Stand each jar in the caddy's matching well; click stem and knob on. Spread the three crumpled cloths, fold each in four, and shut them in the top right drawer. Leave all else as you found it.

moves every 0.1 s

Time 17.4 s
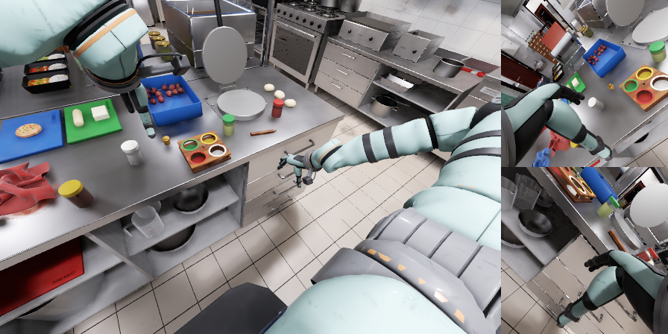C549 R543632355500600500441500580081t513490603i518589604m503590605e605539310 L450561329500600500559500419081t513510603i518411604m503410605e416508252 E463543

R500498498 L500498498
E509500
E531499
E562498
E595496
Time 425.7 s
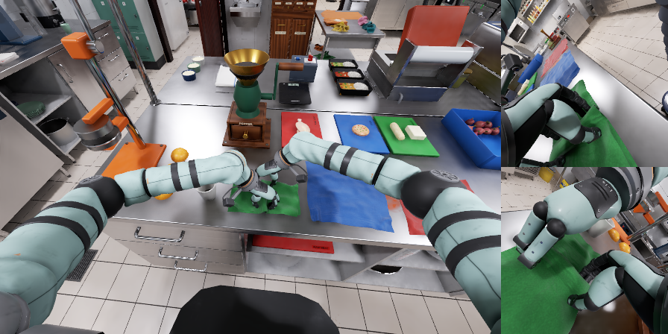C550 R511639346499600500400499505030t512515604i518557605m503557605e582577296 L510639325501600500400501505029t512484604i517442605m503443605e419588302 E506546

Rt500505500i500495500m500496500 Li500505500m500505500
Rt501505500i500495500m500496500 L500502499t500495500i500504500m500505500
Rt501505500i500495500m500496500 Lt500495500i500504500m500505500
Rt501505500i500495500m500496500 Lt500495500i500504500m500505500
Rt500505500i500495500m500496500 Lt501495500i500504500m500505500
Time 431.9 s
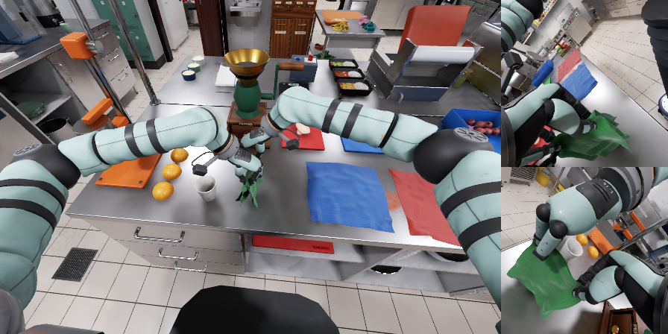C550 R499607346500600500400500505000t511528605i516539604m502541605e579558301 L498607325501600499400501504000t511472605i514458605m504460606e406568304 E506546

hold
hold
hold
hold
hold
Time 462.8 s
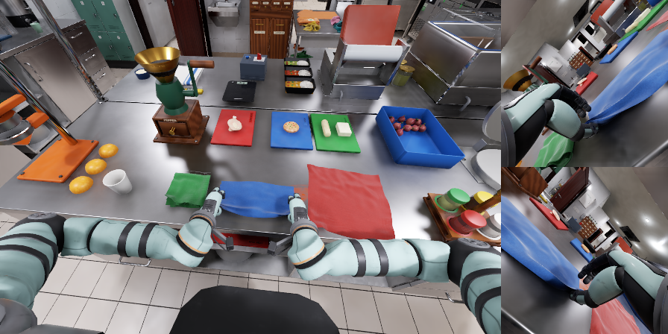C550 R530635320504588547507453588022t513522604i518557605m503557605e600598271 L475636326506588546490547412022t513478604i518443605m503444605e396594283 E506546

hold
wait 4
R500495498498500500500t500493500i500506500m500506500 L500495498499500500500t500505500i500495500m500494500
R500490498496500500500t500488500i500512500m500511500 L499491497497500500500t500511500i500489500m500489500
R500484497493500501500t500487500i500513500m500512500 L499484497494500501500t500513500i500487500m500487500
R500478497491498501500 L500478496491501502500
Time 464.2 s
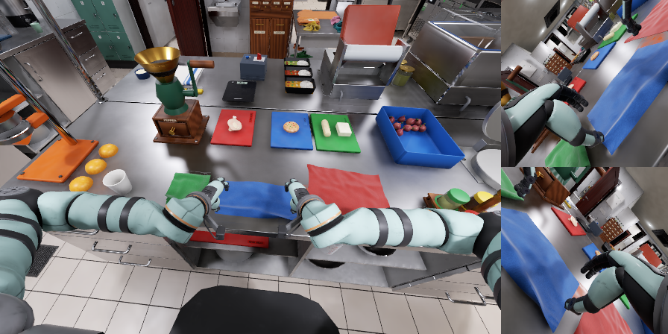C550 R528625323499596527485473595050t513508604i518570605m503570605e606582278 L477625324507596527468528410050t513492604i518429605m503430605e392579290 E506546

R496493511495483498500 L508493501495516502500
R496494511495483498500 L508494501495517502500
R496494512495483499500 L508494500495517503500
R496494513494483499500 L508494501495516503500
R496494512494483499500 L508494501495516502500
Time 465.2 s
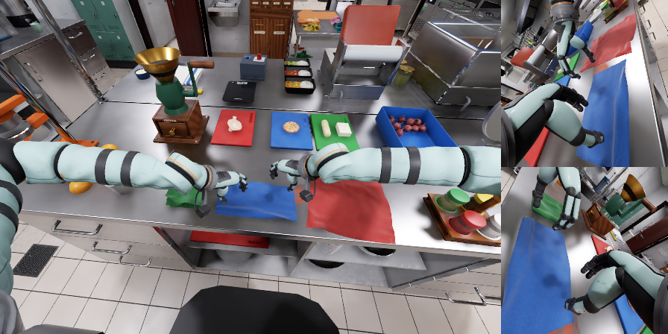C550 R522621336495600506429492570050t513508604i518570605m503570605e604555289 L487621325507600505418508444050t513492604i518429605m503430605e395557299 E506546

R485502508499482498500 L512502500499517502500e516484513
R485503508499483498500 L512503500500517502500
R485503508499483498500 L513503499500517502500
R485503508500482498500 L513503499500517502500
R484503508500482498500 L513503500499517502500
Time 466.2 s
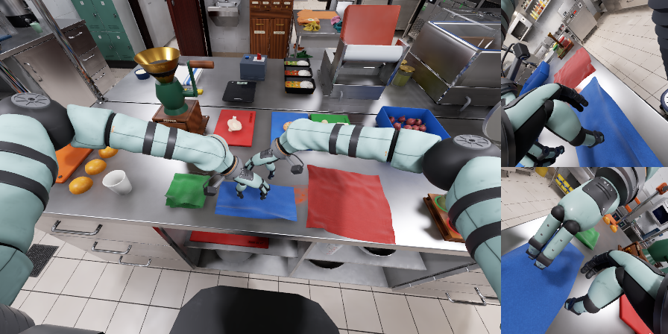C550 R506626346500600500401500513050t513508604i518570605m503570605e582561299 L500626326500600501400500503050t513492604i518429605m503430605e414548311 E506546

R494500501500495500500 L504500498500505500500
R497499500500497500500 L502499498500502500500
L501499498500501500500
hold
hold
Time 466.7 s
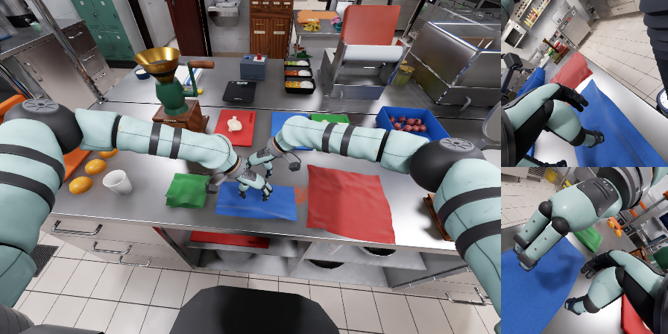C550 R505626346500600500400500508050t513508604i518570605m503570605e580562300 L501626326500600500400500508050t513492604i518429605m503430605e415550311 E506546

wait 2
R500501498 L500501498
R500504497 L500504497
R500508495 L501508494
R499512493501500501500 L502513492
R499514492 L502515491e506507502
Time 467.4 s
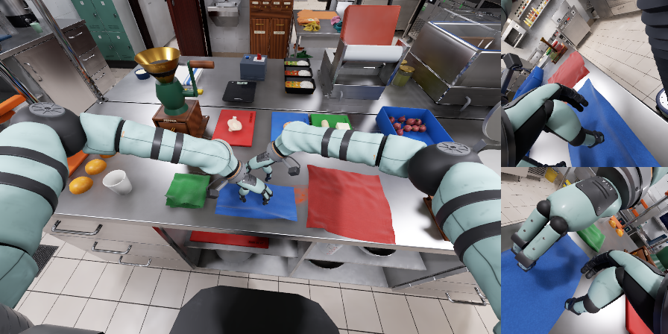C550 R504631345500600500400500508050t513508604i518570605m503570605e580565299 L502631324500600500400500508050t513492604i518429605m503430605e416553311 E506546

R499513492 L502514491
R499510494 L501510493
R499506496e498502500 L501505495
hold
L500500498
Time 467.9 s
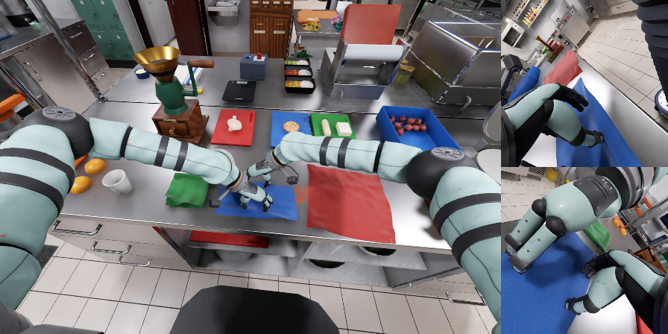C550 R504635342499600500400499508050t513508604i518570605m503570605e580567299 L502635321500600500400500508050t513492604i518429605m503430605e418554312 E506546

hold
hold
hold
R500500498 L501500498
R500502498500501501500 L501501498499500499500
R500502499 L501501498
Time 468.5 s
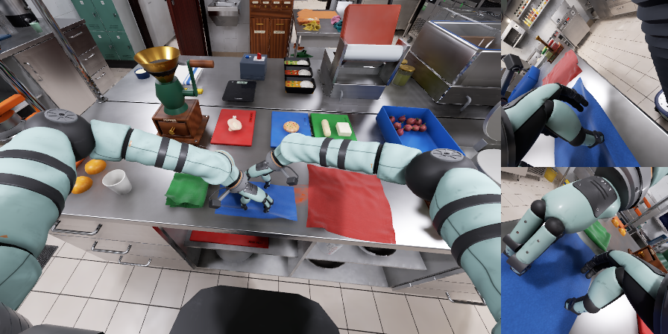C550 R504636342498600500400498509050t513508604i518570605m503570605e580567299 L502636321501600499400501508050t513492604i518429605m503430605e418555312 E506546

R501502499500500500500 L500501498
R500502499 L500502498
R500502499 L500502499
R500501498 L500502499
R500501498 L500502498
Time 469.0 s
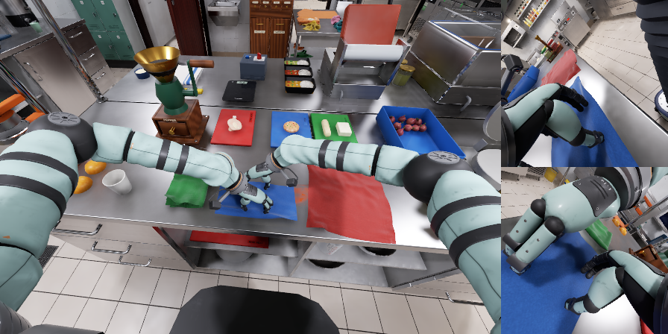C550 R504638342499600500400499509050t513508604i518570605m503570605e580569299 L502638321501600499400501508050t513492604i518429605m503430605e418557312 E506546

R500502499 L501502498
R501502499 L501502499
R501502499 L500502499
R501504499 L500503499
R500499499 L500499499
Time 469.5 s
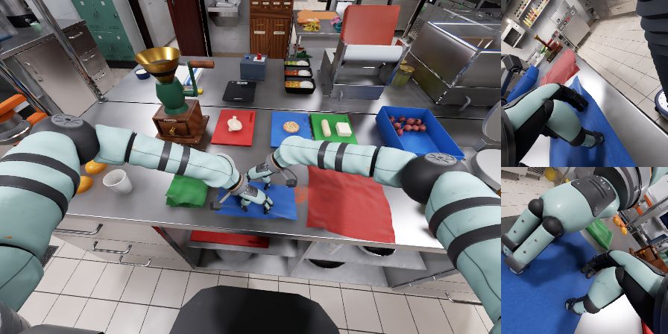C550 R504639343499600500400499509050t512508604i518570605m503570605e579570299 L503639321501600500400501508050t512492604i518429605m503430605e418558312 E506546

hold
hold
R501499499
L500499499m501499500
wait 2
R500500499 L500501499
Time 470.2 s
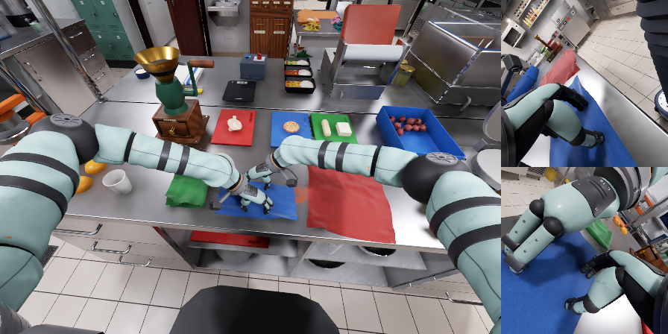C550 R504639343499600500400499509050t513508604i518570605m503570605e579569299 L502639321501600499400501508050t513492604i518429605m504429605e418558312 E506546

R500501499
L500502499m500499500
R501501499t499499501
R501502499m500501501 L500502499m499499500
hold
Lt500500501
hold
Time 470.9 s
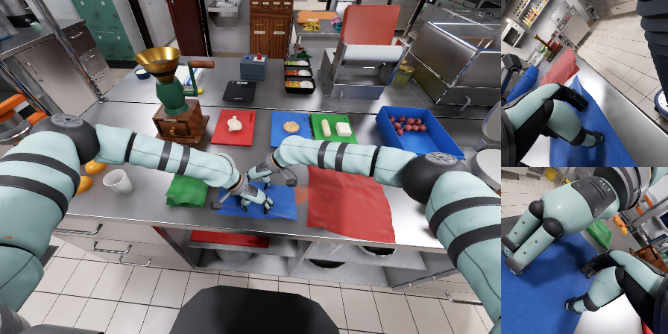C550 R504639343499600500400499509050t512509605i518570605m503571606e579569299 L502639321501600499400501508050t513492604i518429605m503429605e418558312 E506546

Rm501501500
hold
Rt500500499i500495500m500496499 Lt500498500i500504500m500504501
Rt500502499i500494500m500495499 Lt500497499i500505500m500505500
R500501499m500495500 Li500505500m500505500
R500501499t500505500i500495500m500496500 Lt500496500i500505500m500505500
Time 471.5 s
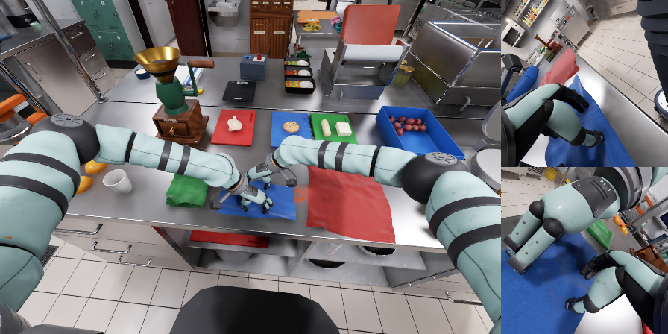C550 R504639343499600500400499509044t512509604i518565605m504566605e579569299 L502639321501600499400501508045t513491604i518434605m503433605e418558312 E506546

Ri500495500m500496500 Lt500495500i500505500m500505500
Rt500505500m500495500 Lt500495500i500505500m500505500
Rt500505500i500496500m500496500 Lt500495500i500505500m500505500
Rt500505500i500496500m500496500 Lt500495500i500505500m500505500
Rt500505500i500496500m500496500 Lt500495500i500505500m500505500
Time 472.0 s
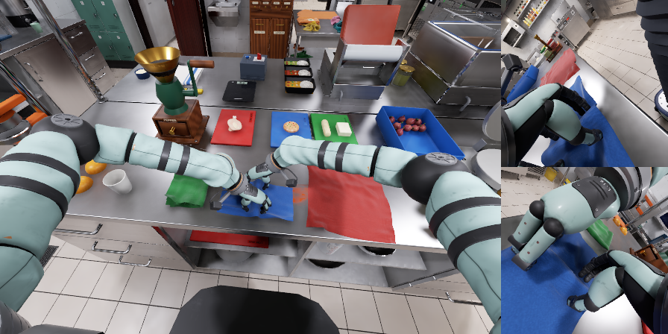C550 R504639343499600500400499509033t512514604i518559605m504560605e579569299 L502639321501600499400501508034t513488604i518441605m503441605e418558312 E506546

Rt500505500i500496500m500496500 Lt500495500i500505500m500505500
Rt500505500i500496500m500496500 Lt500495500i500505500m500505500
Rt501505500i500496500m500496500 Lt500495500i500505500m500505500
Rt501505500i500496500m500496500 Lt500495500i500505500m500505500
Rt500505500i500496500m500496500 Lt500495500i500505500m500505500
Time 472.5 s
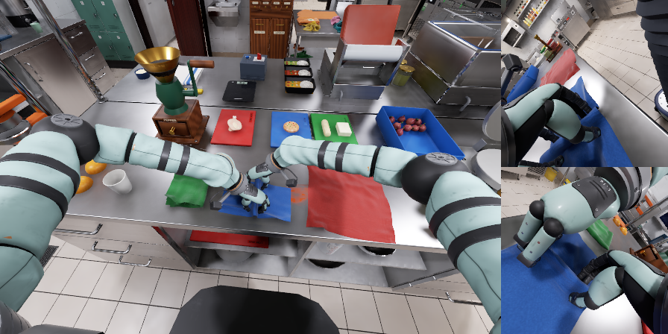C550 R504639343499600500400499509022t513519604i518554605m504554605e579569299 L502639321501600499400501508022t512483604i518448605m503448605e418558312 E506546

Rt500505500i500496500m500496500 Lt500495500i500505500m500505500
Rt500505500i500496500m500496500 Lt501495500i500505500m500505500
Rt500505500i500495500m500496500 Lt501494500i500505500m500505500
Rt500505500i500495500m500496500 Lt501494500i500505500m500505500
Rt500505500i500495500m500496500 Lt500494500i500505500m500505500
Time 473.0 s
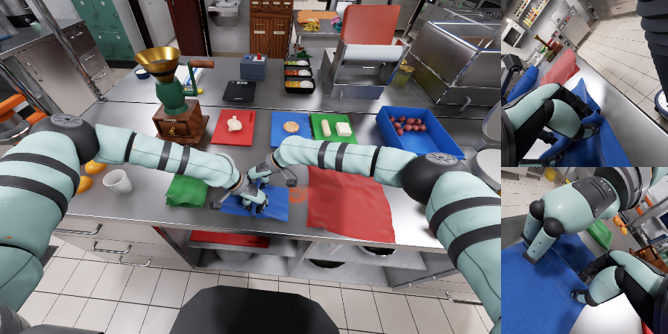C550 R504639343499600500400499509011t512525605i518548606m504548605e579569299 L503639321501600499400501508012t512479605i518455606m503454605e418558312 E506546

Rt500505500i500494500m500496500 Lt500493500i500506499m500505500
Rt500506500i500493499m500495500 Lt500498500i500507498m500506500
Rt500502500i500492499m500495500 Lm500506499
R501501500i499497498m500494499 Lt501490498m501503499
Rm500493499 L499502499t501483496i499508497m501503498
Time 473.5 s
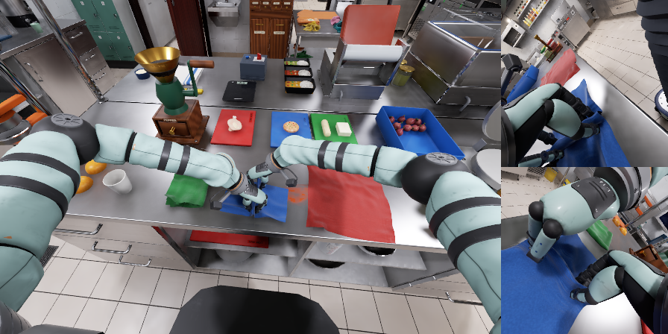C550 R504638343499600500400499509008t513524605i518545606m504544606e579569299 L503639322501600500400501508008t513479605i518459605m503459606e418558312 E506546

Rt500506499i499496499m500497499 Lt501480495i499509496m501504497
R501502499t500511497i499492497m500498498 Lt501483496m500504498
Rt501515496i499490496m500497497 L500502498
Rt501516496i499489496 Li498507497
R500501500m500496498
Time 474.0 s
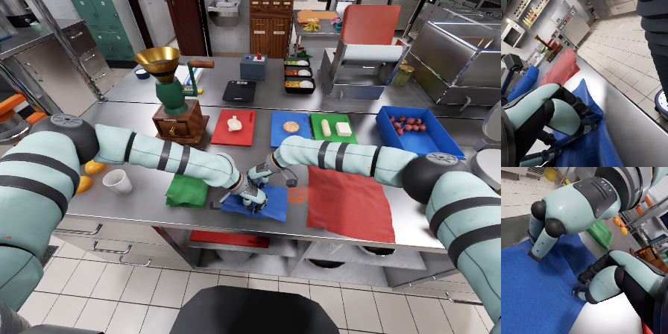C550 R504639343499600500400499509001t512528604i517541605m504542605e579569299 L502639322501600500400501508001t513473605i519460605m503459605e418558312 E506546

hold
R500501500
Lt501488497
Rm500497499 Lt501489497i499507497
R501502499
hold
Ri499492497
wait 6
R500499500t502513496i499490496m500497498 L500500499t501487496i499508497m501504498
R500496500t502518494i499488495m501495498 L500497499t502483494i499511495m501506497
R500490500i499487494 L500490499500500501500t502482494
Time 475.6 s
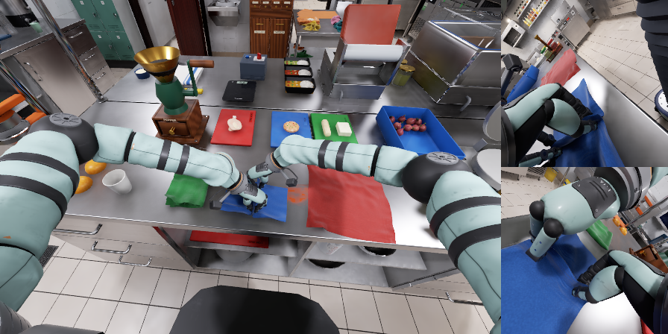C550 R504638343499600500400499509000t512528605i517541605m503541605e579569299 L502638321501600499400501508001t512473605i517461604m504459605e418557312 E506546

R500483499 L499483498501500502500
R499478499501499502500t502519493m500495497 L498479498501500504500i500511495
R497475499501499505500 L497477499501500506500
R495477501501500508500 L495477500501500509500
R494479502500500511500 L493479501501500511500
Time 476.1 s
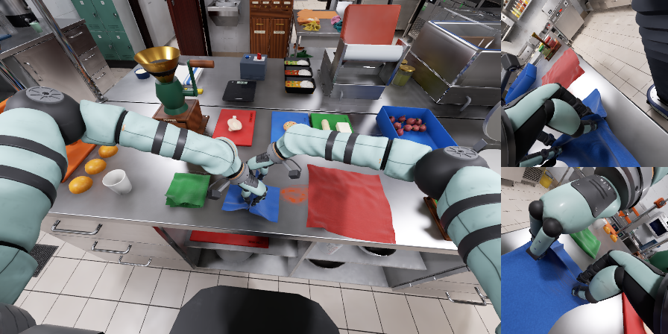C550 R502626343490599501401490508000t513529605i519541605m504541605e583565299 L500627322489599502401489508000t512473605i518461605m504459605e419546313 E506546

R493480502501500512500 L493480501500500512500t502481494m500507497
R493481502501500513500 L492481502500500513500
R493481502501500513500 L492481502501500513500
R493482502501500513500 L492481501501500512500t502480493
R492481502501500512500 L492481501501500512500
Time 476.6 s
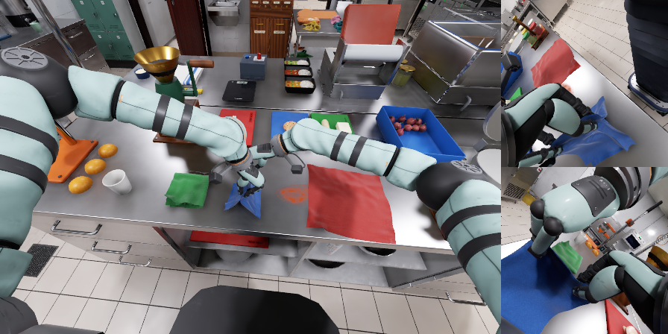C550 R497616345467594503406467508000t513529605i519541605m504541605e586571296 L495617323467594503406467508000t513473605i518461605m504459606e424533312 E506546

R492481502501500512500e499510497 L492481501501500513500e516478498
R493484502501500511500e499510497 L493483501501500512500e516480498
R494486501501500510500e498510497 L494486501501500510500
R496490500501500507500 L496490500500500507500
R497493500501500504500 L497493500500500504500m500507496
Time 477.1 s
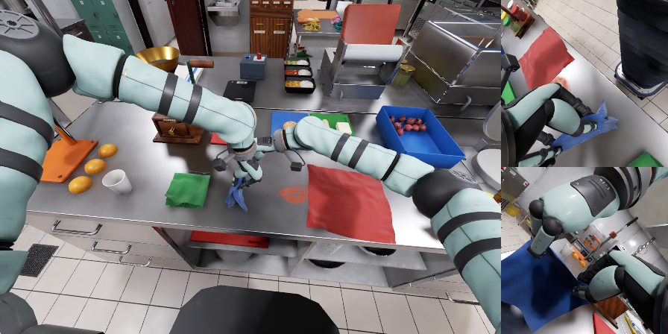C550 R493609346451587504413451507000t513529605i519541605m504541605e586576294 L491609324451587504413451508000t512473605i518461605m504459606e431524311 E506546

R498496499500500502500 L498496499
R499498499500500501500 L499498499
hold
hold
hold
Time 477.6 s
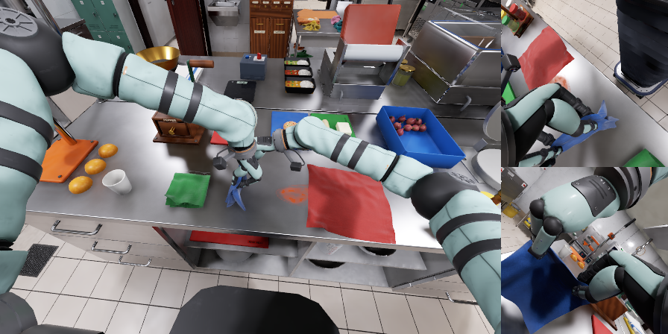C550 R493609346450587504414450507000t513529605i519541605m504541605e586576294 L491609325450587504414450508000t512473605i518461605m504460606e431523311 E506546

hold
hold
hold
hold
hold
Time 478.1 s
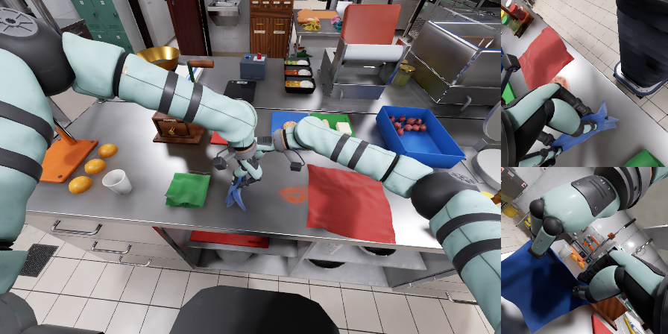C550 R493609346450587504414450507000t513529605i519541605m504541605e586576294 L491609325450587504414450508000t512473605i518461605m504460606e431523311 E506546

hold
hold
R501499498 L501500498
R503501498 L503501498
R507504499 L507503499
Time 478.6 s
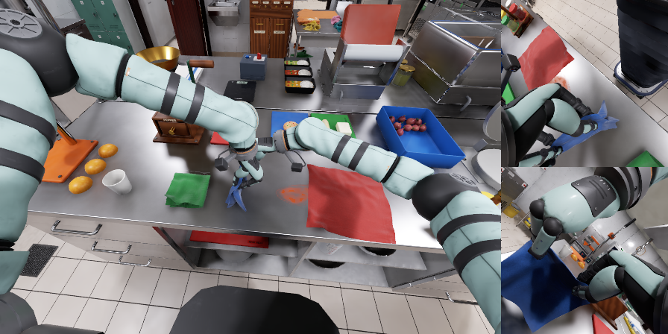C550 R493609346450587504414450507000t513529605i519541605m504541605e586577293 L491610324450587504414450508000t512473605i518461605m504460606e432523311 E506546

R510505499 L510505499
R512506498 L512507499
R514508498 L514508498501500500500
R515508498 L514508498
R515507498 L514507498
